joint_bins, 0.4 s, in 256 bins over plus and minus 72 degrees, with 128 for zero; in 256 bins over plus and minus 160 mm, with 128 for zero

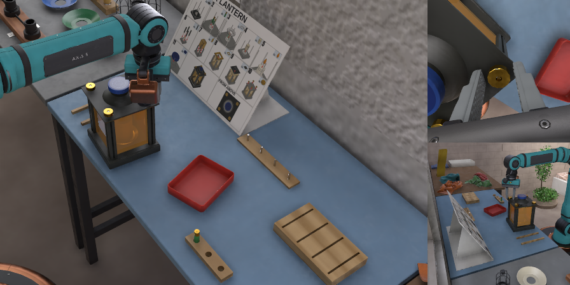R joints 21 -2 96 0 86 130, 603 -212 1017, 1 0 -100, 47 -88 0, 34. Base. Camera -427 -956 2105, 63 33 -70, 50 -86 4

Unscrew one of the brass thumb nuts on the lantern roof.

128 128 128 128 128 128 0 128 128 128
